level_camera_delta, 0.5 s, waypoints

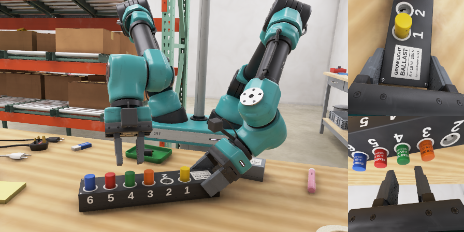R -84 221 522, 12 86 -49, 97 0 24, 31. L 76 292 579, -76 62 -19, -24 0 97, 70. Camera 322, 1 24 97, 100 -3 0

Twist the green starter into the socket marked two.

R499528499500500500500 L500500500501499500485
